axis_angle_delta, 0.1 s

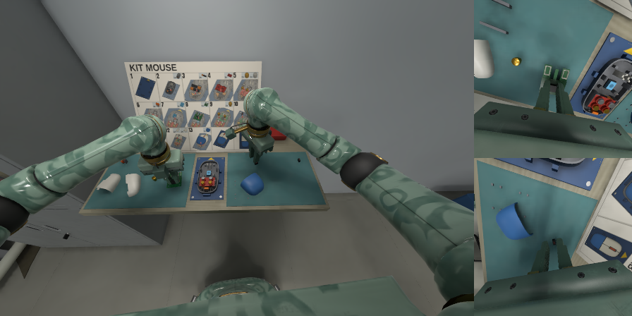R 518 -107 51, 0 0 -100, 91 40 0, 16. L 465 175 32, 0 0 -100, 5 -100 0, 13. Base. Head -6 51. Camera 166 -7 486, 63 -7 -77, -11 -99 0

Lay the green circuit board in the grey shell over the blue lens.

right position: 0.0 0.0 0.0
left position: 1.3 -4.6 1.5; rotation: 0.00 0.01 -1.00 3.0; gripper: 0.9
